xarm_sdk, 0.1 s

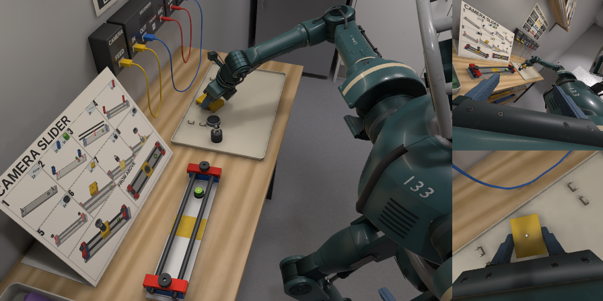R 383 -585 24, 34 -37 -86, -73 -69 1, 55. L 308 243 307, 19 -97 -13, -88 -22 42, 110. Base. Camera 482 395 792, -11 -69 -71, -99 15 0
right.set_servo_cartesian([382.8, -584.6, 23.8, 179.5, -30.2, -46.4])
right.set_gripper_position(429)
left.set_servo_cartesian([307.5, 242.6, 307.0, 106.8, -64.0, -4.4])
left.set_gripper_position(850)
base.move(0.0, 0.0, 0.0)

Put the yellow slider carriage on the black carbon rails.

right.set_servo_cartesian([382.8, -584.6, 35.8, 179.4, -30.2, -46.3])
right.set_gripper_position(353)
base.move(0.0, -0.1, 0.0)
